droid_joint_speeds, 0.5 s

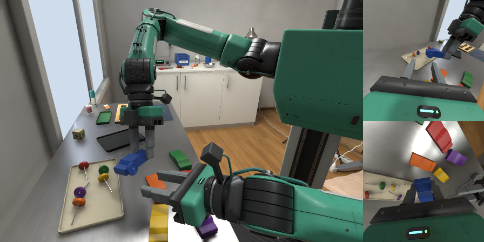R joints -36 110 25 117 101 -50 35, 530 -384 937, 28 23 -93, -3 97 23, 40. L joints 64 5 -73 77 -75 28 -45, 613 -271 951, 7 -97 -23, -100 -7 1, 44. Torso joints 580. Camera 862 -51 1238, -77 -49 -41, -55 84 2

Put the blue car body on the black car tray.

[0.33, -1.08, 0.24, 0.12, -0.55, -1.00, -0.16, 0.73, 0.00, 0.14, 0.03, 0.14, 0.02, 0.04, 0.02, 0.60, -0.003]
